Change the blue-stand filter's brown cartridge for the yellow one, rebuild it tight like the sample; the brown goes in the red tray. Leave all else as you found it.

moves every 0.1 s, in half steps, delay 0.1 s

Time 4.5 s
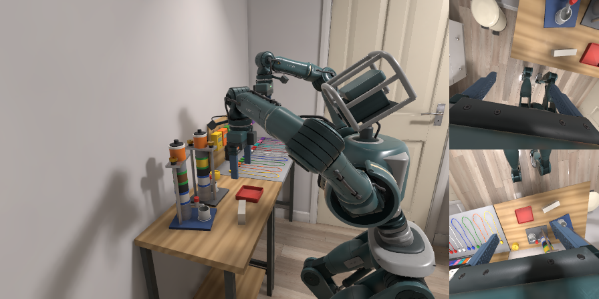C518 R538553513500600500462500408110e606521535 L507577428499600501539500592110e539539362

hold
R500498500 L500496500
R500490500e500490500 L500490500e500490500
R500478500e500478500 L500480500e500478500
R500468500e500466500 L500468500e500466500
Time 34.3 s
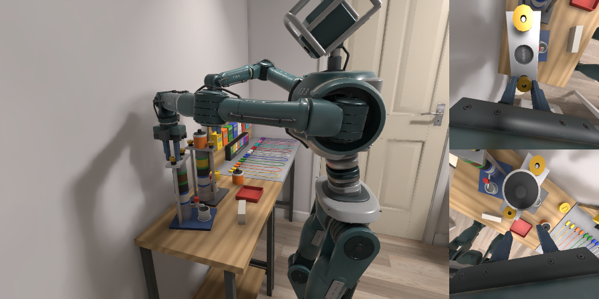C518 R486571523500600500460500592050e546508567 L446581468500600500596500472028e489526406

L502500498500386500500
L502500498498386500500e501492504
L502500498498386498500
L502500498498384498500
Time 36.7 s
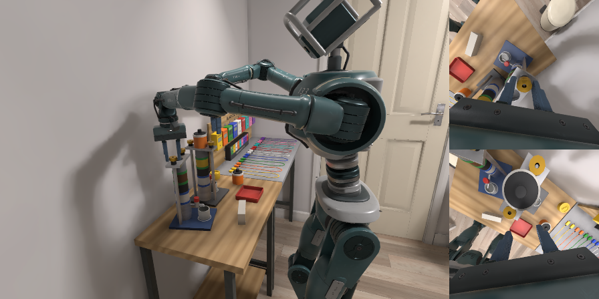C518 R486571522500600500460500592050e546508567 L446580468499600500401499488037e490520407

L500500500500616498500
L500500502502614500500
L500500500502616500500e498506498
L500500498500614500500
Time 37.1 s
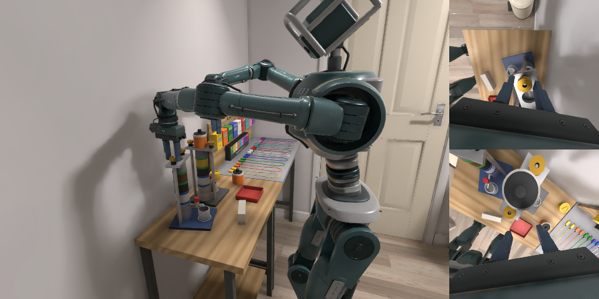C518 R486571523500600500460500592050e546508567 L446581468500600500425500566039e490522406

L500500500500616500500
L500500500500614500500e498506500
L498500500502616500500
L498498500502614500500
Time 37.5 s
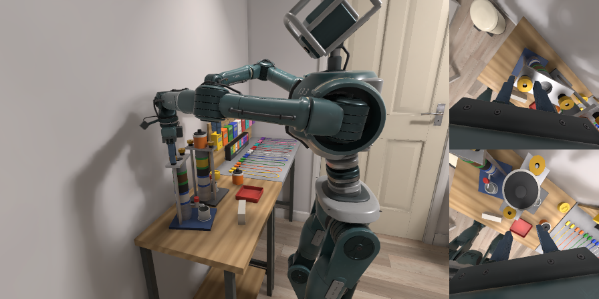C518 R486571523500600500460500592050e546508567 L446580468500600500499500600039e490523406

L500500500500614500500e498506502
L500500500500614500500
L500500502500614500500e500502502
L500502500500616500500
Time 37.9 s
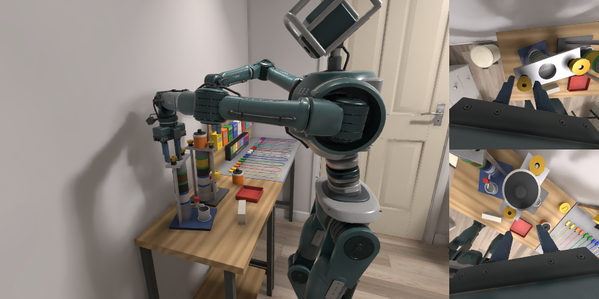C518 R486571523500600500460500592050e546508567 L446580468500600500573500568039e489524406

L500500500502616500500
L500500500502616500500e500500498
L500500500500614500500
L500500500500614500500
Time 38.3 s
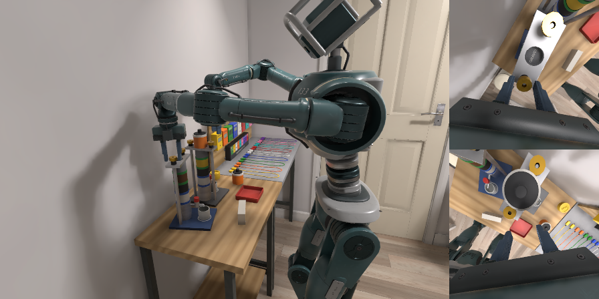C518 R486571522500600500460500592050e546508567 L446581468500600500600500491039e489525406

L500500500500616500500
L500500500500614500500e502500498
L500500500500600500479
L500500500500522500500
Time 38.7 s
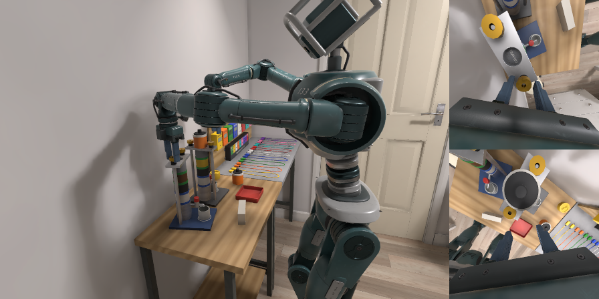C518 R486571522500600500460500592050e546508567 L446580468500600500561500421039e489526406

L500500500500438500500
L500500500500394500500e502492498
L500500500500386500500
L500500500498384500500
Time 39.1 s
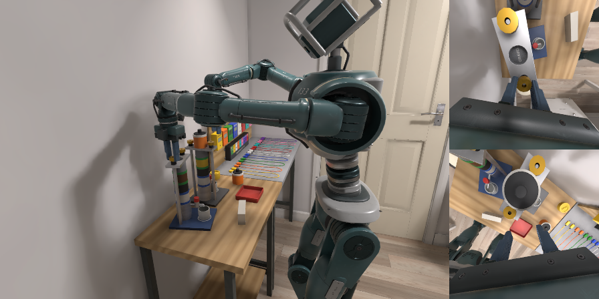C518 R486571522500600500460500592050e546508567 L446580468500600500588500453027e489526406

L500500500498384500500
L500500500498384500500e502494502
L500500500498386500500
L500500500498386500500
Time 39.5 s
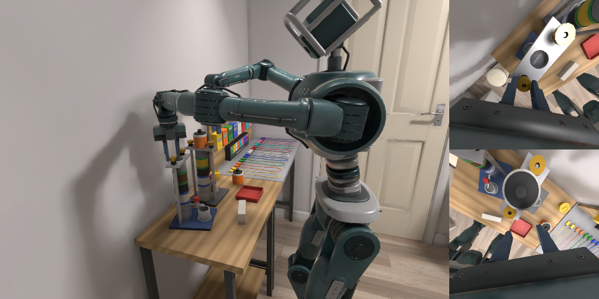C518 R486571522500600500460500592050e546508567 L446580468500600500594500534027e489525406

L500500500500386500500e500494500
L500500500500384500500
L500500500498384500500e502492502
L500500498498384498500
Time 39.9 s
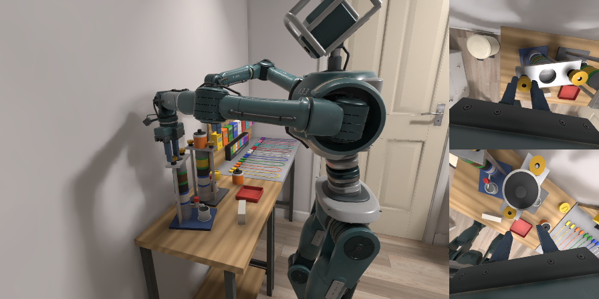C518 R486571522500600500460500592050e546508567 L446580468500600500538500593027e489524406

L500500498498386498500e503492504
L500502498498384500500
L502502498498386500500
L502502498498384500500e501490504
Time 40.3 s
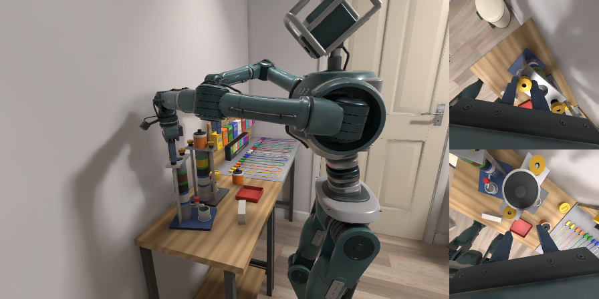C518 R486571523500600500460500592050e546508567 L446580468500600500457499590027e490523406

L502502498498384498500
L502502498498384498500
L502502498498384498500e501492506
L502502498498386498500
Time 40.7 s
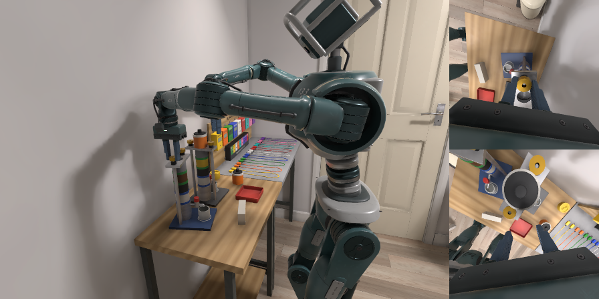C518 R486571523500600500460500592050e546508567 L446580468499600501404499528027e490521406

L502502498498394498500
L502502498498432498500
L502502498498474498500
hold
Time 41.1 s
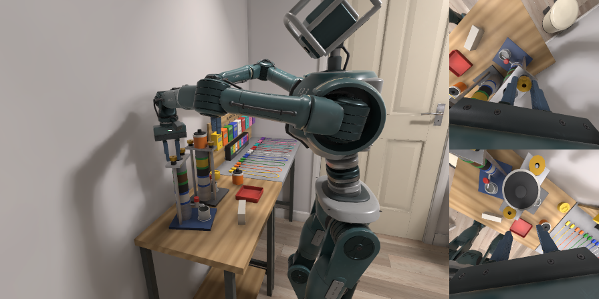C518 R486571523500600500460500592050e546508567 L446580468499600501405499467027e490520406

hold
L502502498498546498512e501498506
L502502498498594498500
L500500500500616498500
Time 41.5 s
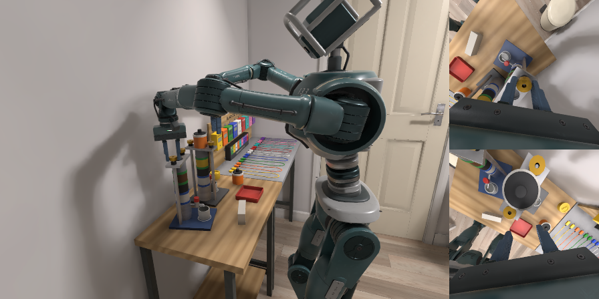C518 R486571522500600500460500592050e546508567 L446580468499600500401499488034e490519407

L500500500500614498500
L500500500500614500500e498506500
L500500500502614500500
L500498500502616500500
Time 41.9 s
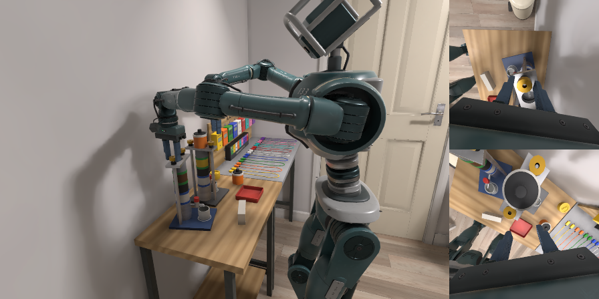C518 R486571522500600500460500592050e546508567 L446580468500600500424500565039e490522407

L500500500500616500500e500504500
L500500500500616500500
L500500502500616500500
L500500500500614500500e500504498
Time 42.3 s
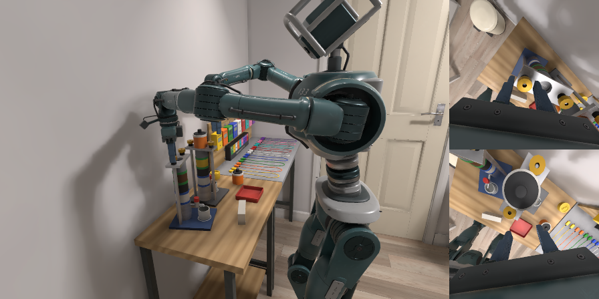C518 R486571523500600500460500592050e546508567 L446580468500600500499500600039e490523406

L500500500500614500500
L500500500502614500500
L500500500502614498500e500504500
L500500500500614500500
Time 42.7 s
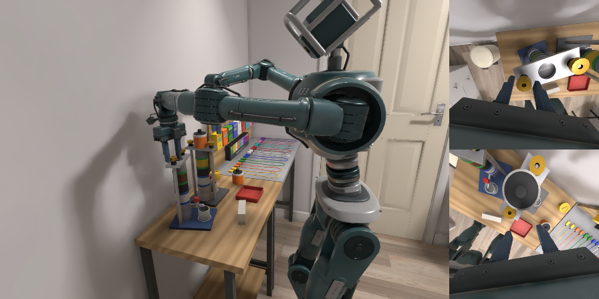C518 R486571522500600500460500592050e546508567 L446580468500600500573500568039e489524406

L500498502500614500500
L500502500500614500500
L498500500500614500500e502502500
L500500500502616500500
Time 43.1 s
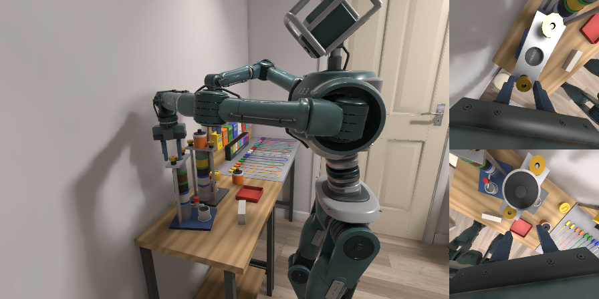C518 R486571522500600500460500592050e546508567 L446580468500600500600500492039e489526406

L500498500502600500479
L500500500500522500500
L500502500498438500500e501494504
L500500500498394500500
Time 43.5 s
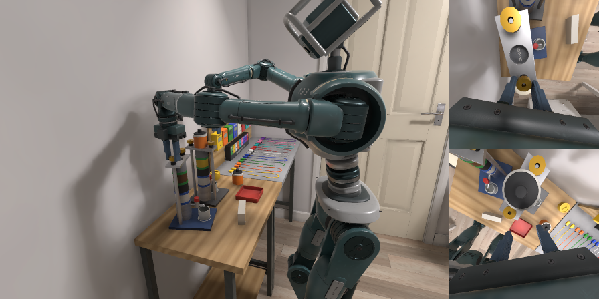C518 R486571522500600500460500592050e546508567 L446580468500600500589500454028e489526406

L500500500498384500500
L500500500498386500500e502492502
L500500500498386500500
L500500500498386500500
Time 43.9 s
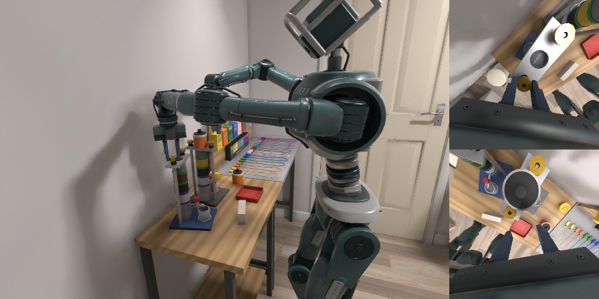C518 R486571522500600500460500592050e546508567 L446580468500600500594500534027e489525406

L500500500498384500500e502496500
L500502500498384500500
L500502500498384500500e503488504
L500502498498386500500
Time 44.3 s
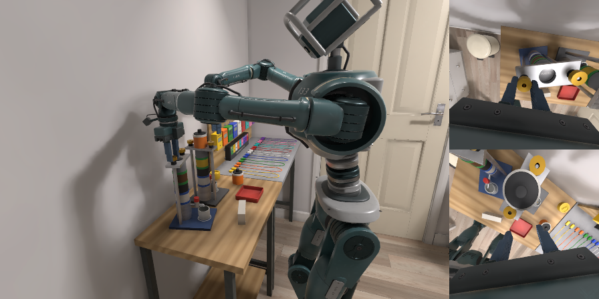C518 R486571522500600500460500592050e546508567 L446580468500600500538500593027e489524406

L500502498498384498500
L500502498498386498500
L500502498498384498500e503492504
L500502498498386498500
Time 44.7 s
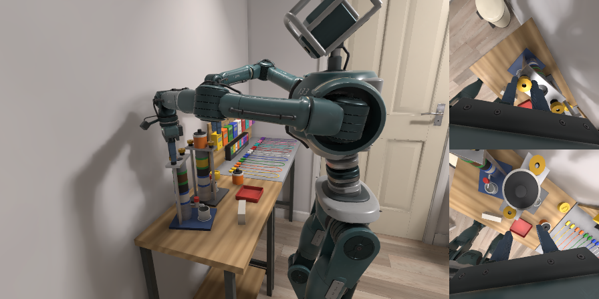C518 R486571522500600500460500592050e546508567 L446580468500600501457499590027e490523406

L502502498498384498500
L502502498498386498500e501492506
L502502498498384498500
L502502498498386498500
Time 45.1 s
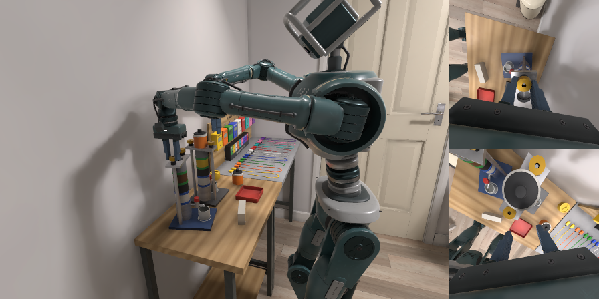C518 R486571523500600500460500592050e546508567 L446580468499600501404499528027e490521406

L502502498498392498500
L502502498498430498500e501492508
L502502498498472498500
hold
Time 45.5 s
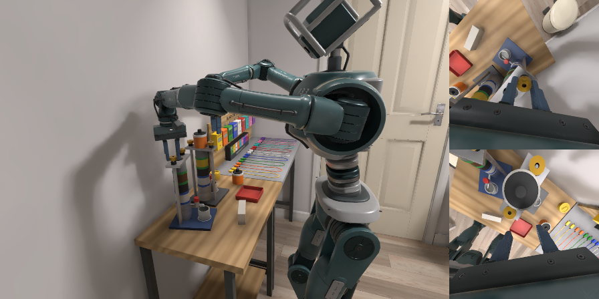C518 R486571523500600500460500592050e546508567 L446580468499600500405499467027e490519407

hold
L502502498500548498512
L502502498500594498500
L500500500500616498500
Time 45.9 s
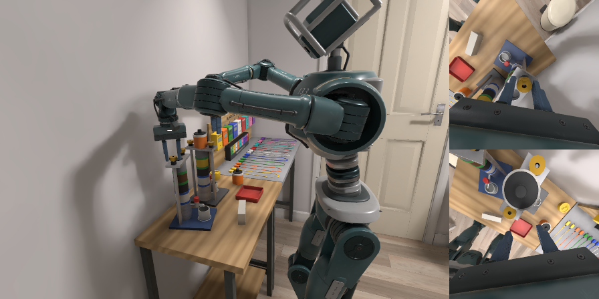C518 R486571522500600500460500592050e546508567 L446580468499600500401499488037e490519406

L500500502500614500500e499504504
L500498502500616500500
L500498500500616500500
L500500500500616500500
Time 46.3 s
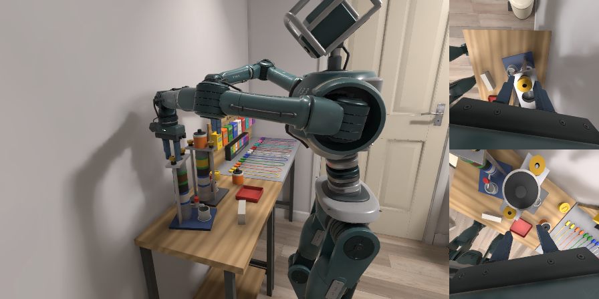C518 R486571522500600500460500592050e546508567 L446580468500600500425500566039e490521407

L498500498502614500500e498504500
L500500500502614500500
L500498500500614500500
L500500500500614500500e498506502
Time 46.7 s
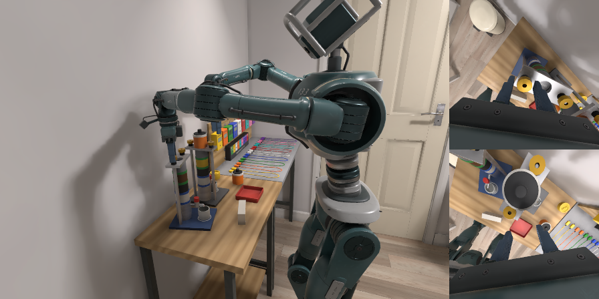C518 R486571522500600500460500592050e546508567 L446580468500600500499500600039e490523406

L500500500500614500500
L500500500502614500500
L500502500500614500500e500502500
L500502500500616500500
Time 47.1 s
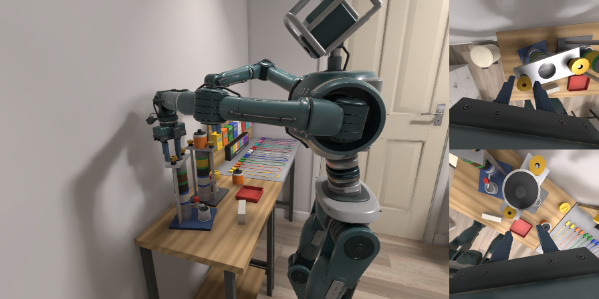C518 R486571522500600500460500592050e546508567 L446580468500600500573500569039e489525406

L500498502500616500500
L500500500502614500500
L498500500502614500500e500500500
L500500500500616500500
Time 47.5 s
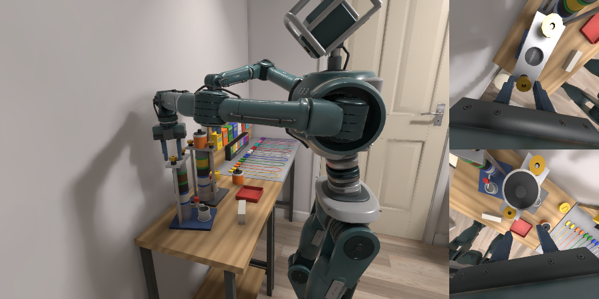C518 R486571522500600500460500592050e546508567 L446580468500600500600500492039e489526406

L500498500500600500479
L500500500500524500500
L500500500500438500500e500496500
L500502500498394500500
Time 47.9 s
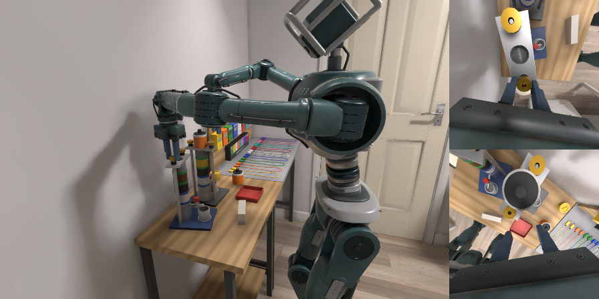C518 R486571522500600500460500592050e546508567 L446580468500600500589500454028e489526406

L500502500498386500500
L500502500498384500500e502492502
L500502500498384500500
L500502500498384500500
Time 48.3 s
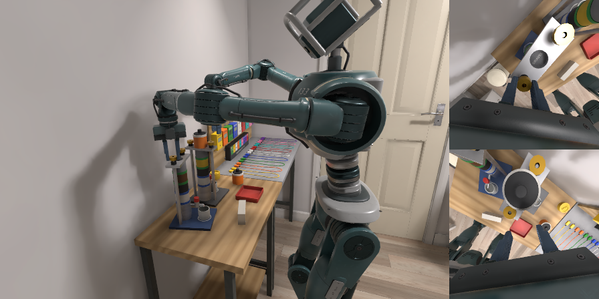C518 R486571522500600500460500592050e546508567 L446580468500600500594500534027e489525406

L500502500498384500500
L500502500498386500500e502492502
L500502500498386498500
L500502500498384498500
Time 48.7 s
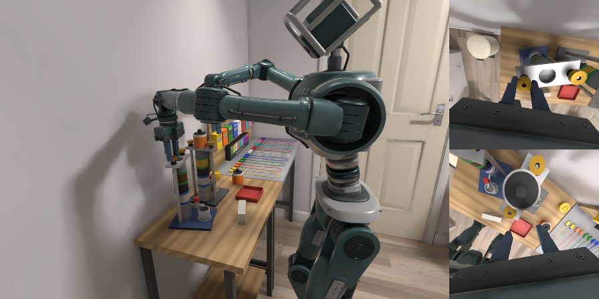C518 R486571522500600500460500592050e546508567 L446580468500600500538500592027e489524406

L500502500498384500500e502492502
L500502500498386500500
L500502500498386498500
L500502498498386498500e503492504
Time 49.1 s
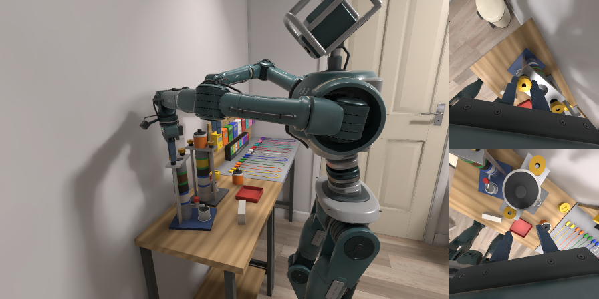C518 R486571522500600500460500592050e546508567 L446580468500600500456500590027e490522406

L500502500498392500500
L500498500498430500500
L500494498500466500500
L500492500500450500500
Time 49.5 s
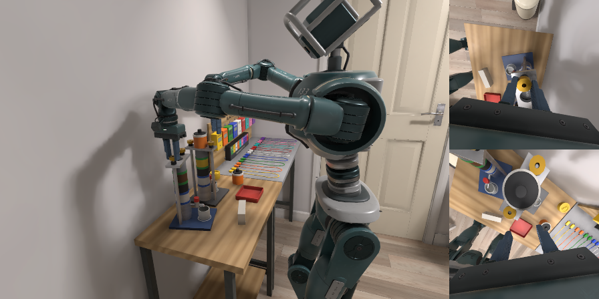C518 R486571522500600500460500592050e546508567 L446579468500600500412500548027e490521407

L500492500500412500500e502490500
L500496500498390500500e505486503
L500498500498394500500
L500498500498432500500
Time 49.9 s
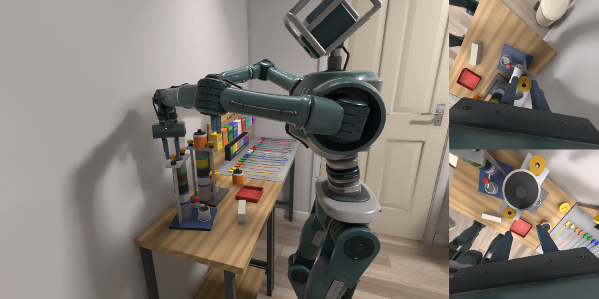C518 R486571522500600500460500592050e546508567 L446578468500600500401500487027e490519407

L500498500500474500500
hold
hold
L500486500
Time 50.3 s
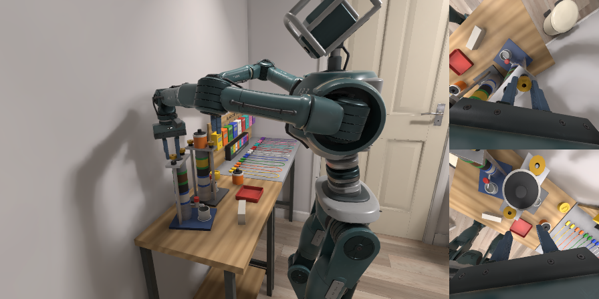C518 R486571522500600500460500592050e546508567 L446578468500600500406500467027e491519408

L502474498
R501494492 L504470491500506502500
R499486482 L511478482500514500500
R491472463 L521498468500524500500
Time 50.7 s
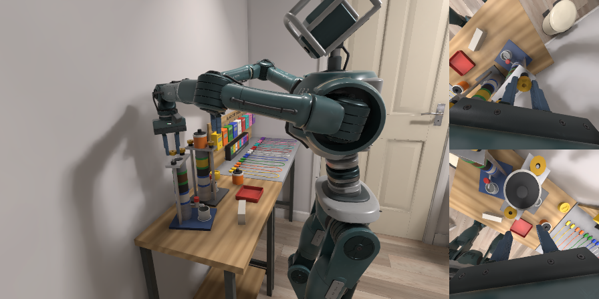C518 R486570522500600500460500592050e546508567 L447574467500600500405500470027e491517406

R482466446 L529522456500530500500
R465468433 L533540447502536500500e495500428
R446478428 L535548445502538498500
R431496433 L535550449500538498500
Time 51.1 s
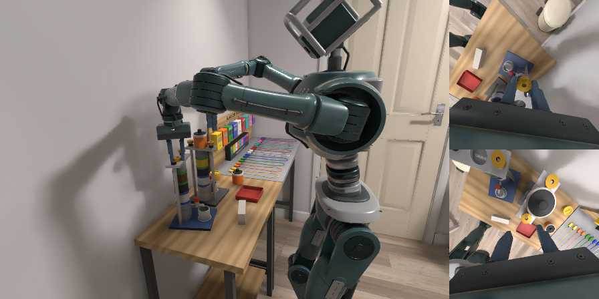C518 R481564510500600500460500592050e540504560 L453579457499600500400499493027e490516394

R422514441e436502428 L536552451500540498500
R418526452 L534552451500540500500
R417532458 L536554453500538500500
R423534469 L539556456500538500500
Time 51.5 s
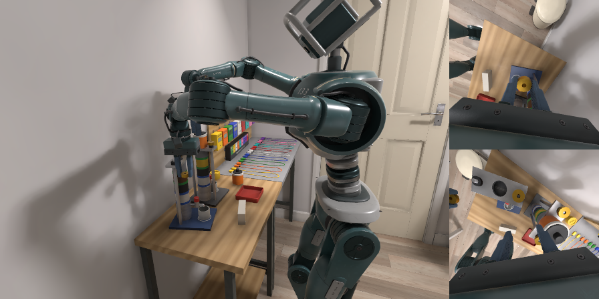C518 R465567498501600500460500592050e526505545 L460590447500600500402500521027e490519381

R435534477 L539556458500538500500
R455524486 L540558462500540498500
R472514493 L541558466500540498500e506520468
R486506499 L543560470500538500500e507520470
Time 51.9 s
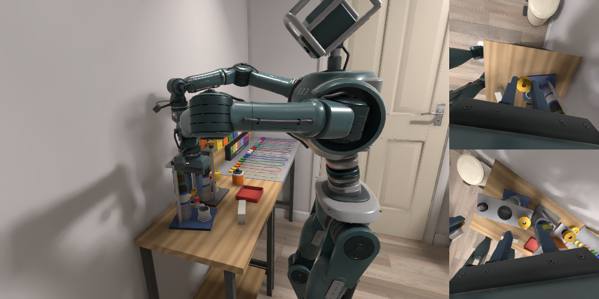C518 R453573493500600500460500592050e517511533 L468602438500600500412500548027e491524371

R494504499 L546558471502538500500e507522472
L546560475500538500500e505524481
L547562477500538500500e503522485
L547562481500538500500
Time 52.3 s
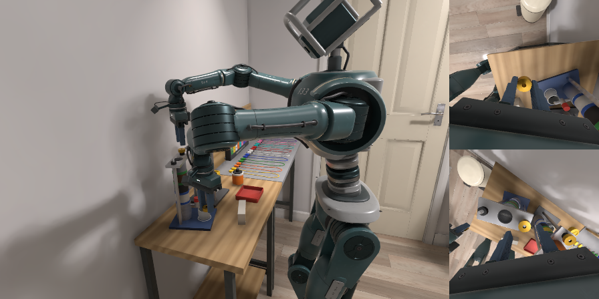C518 R451574492500600500460500592050e516512531 L478615433500600500429500571027e493529366

L548560483502538500500
L548562487502540500500
L549562489500538500500
L551562491500538500500
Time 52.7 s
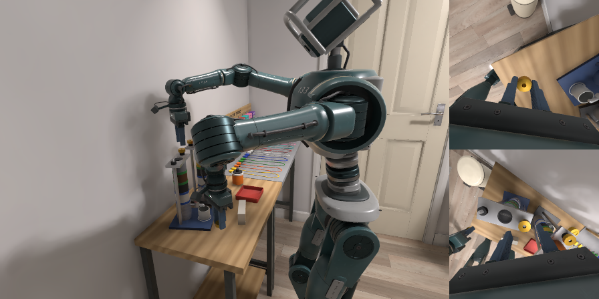C518 R451574493500600500460500592050e516512531 L488629429500600500453500588027e493535364

L550560493500538500500
L546556496500536500500e501544508
L540550497500532500500e505546503
R500500500 L530536497500524500500
